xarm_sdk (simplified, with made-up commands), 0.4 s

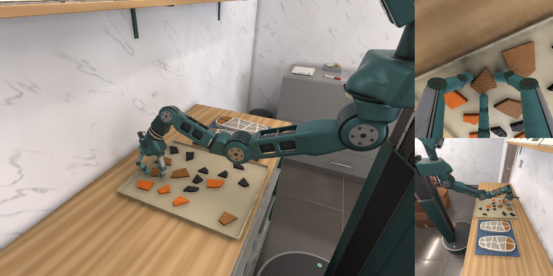R 693 -133 19, 1 0 -100, -95 -30 0, 49, tips 0 -33 152, 29 17 152, -29 17 152. Base. Camera 416 602 622, 9 -85 -51, -99 -11 1
arm.set_servo_cartesian([693.4, -132.5, 19.4, -179.7, -0.3, -72.5])
arm.set_gripper_position(285)
arm.move_thumb(0.0, -32.8, 152.2)
arm.move_index(28.8, 16.6, 152.4)
arm.move_middle(-28.7, 16.6, 152.2)
base.move(0.0, 0.0, 0.0)

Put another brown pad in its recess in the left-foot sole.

arm.set_servo_cartesian([693.7, -132.7, 16.3, -179.9, -0.3, -72.5])
arm.set_gripper_position(237)
arm.move_thumb(0.0, -28.8, 152.2)
arm.move_index(24.8, 14.6, 152.3)
arm.move_middle(-24.7, 14.6, 152.1)
base.move(0.1, 0.0, 0.0)
